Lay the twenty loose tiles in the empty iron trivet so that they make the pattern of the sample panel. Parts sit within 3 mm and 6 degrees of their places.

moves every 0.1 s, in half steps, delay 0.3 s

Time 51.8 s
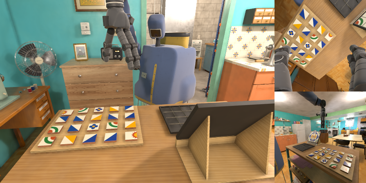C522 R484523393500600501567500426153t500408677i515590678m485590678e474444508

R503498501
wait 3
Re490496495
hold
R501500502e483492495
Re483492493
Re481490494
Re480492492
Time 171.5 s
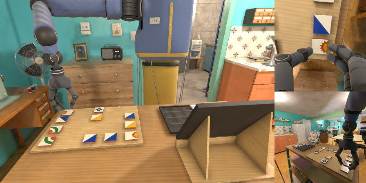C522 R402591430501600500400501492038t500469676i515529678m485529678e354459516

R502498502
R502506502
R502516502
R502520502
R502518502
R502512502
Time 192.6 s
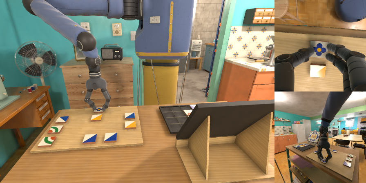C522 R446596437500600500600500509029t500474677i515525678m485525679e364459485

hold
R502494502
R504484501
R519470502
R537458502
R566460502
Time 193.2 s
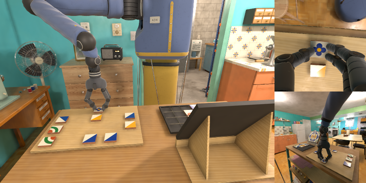C522 R446596437500600500600500509029t500474676i515525678m485524678e364459485

R590468501e541486425
R611478502e562486398
R626484503
R632492504
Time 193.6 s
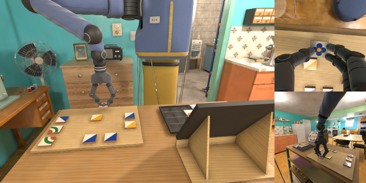C522 R456589437500600499600500509029t500474676i515525678m485524678e367456479

R630496504e596514389
R630498506e603508393
R632498504e611512400
R632496504e613516409
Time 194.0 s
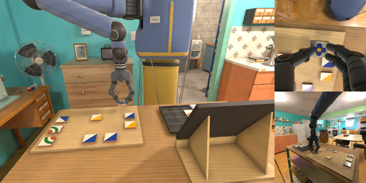C522 R483586437499600500600501509029t500474676i515525678m485524678e385455454

R632496504e621514416
R630498504e623514426
R630498504e623514436
R628498504e625516444
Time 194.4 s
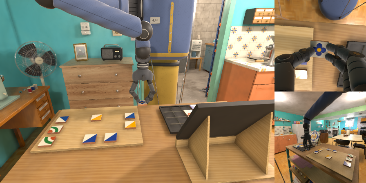C522 R512586437499600500600501509029t500474676i515525678m485524678e412457429

R630496502e623514454
R624502505e617518462
R615506503e610514471
R599510503
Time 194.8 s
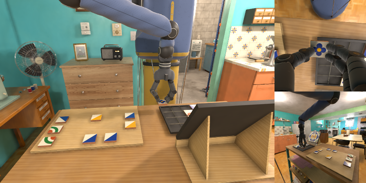C522 R541586438499600500600501509029t500474676i515525678m485524678e442459413

R580514503
R558516502
R540516504
R525514503e536468494
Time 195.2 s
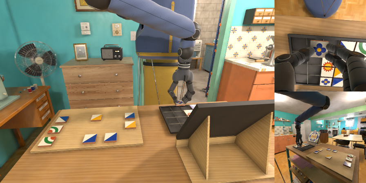C522 R564588438499600500600501509029t500474676i515525678m485524678e469462406

R515508501e525462494
R506502501e502488498
R503500503
hold
